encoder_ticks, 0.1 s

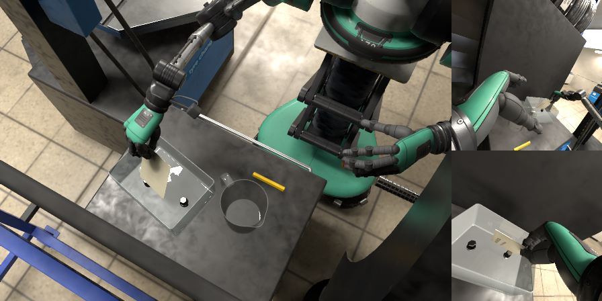R joints 29 43 -3 105 30 -74 27, 595 -377 899, 20 2 -98, 95 -25 19, 0, tips 17 43 124, 22 53 125, 4 53 124, -12 44 119, -27 51 109. L joints 16 36 3 143 -109 53 -131, 417 68 1097, 8 -92 -39, -93 7 -36, 96, tips 15 12 123, 21 -106 124, 4 -106 125, -13 -107 122, -28 -104 102. Torso joints 209. Camera 830 8 1826, -33 -21 -92, -48 88 -3
2383,2534,2016,3238,2384,1210,2358,0,17,43,124,22,53,125,4,53,124,-12,44,119,-27,51,109,2234,2455,2080,3675,803,2653,562,96,15,12,123,21,-106,124,4,-106,125,-13,-107,122,-28,-104,102,209

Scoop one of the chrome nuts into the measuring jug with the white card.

2385,2536,2008,3228,2381,1226,2360,0,19,80,102,18,30,113,5,42,119,-12,45,119,-27,51,109,2236,2454,2078,3673,802,2652,561,96,15,12,123,21,-106,124,4,-106,125,-13,-107,122,-28,-104,102,209
